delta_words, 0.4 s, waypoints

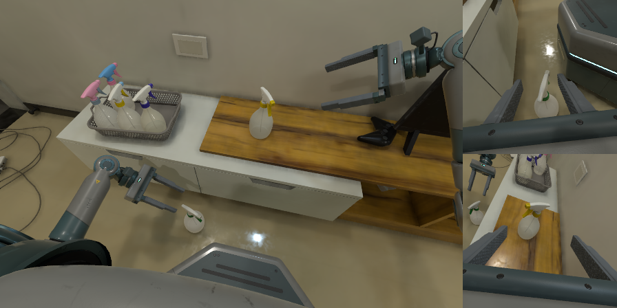R 280 350 503, -74 57 35, 23 -28 93, 128. L -203 706 310, 80 57 -18, -22 0 -98, 70. Camera 975, 0 80 59, 100 0 0

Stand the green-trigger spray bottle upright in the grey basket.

R right 0 L right 8 down 15 near 2
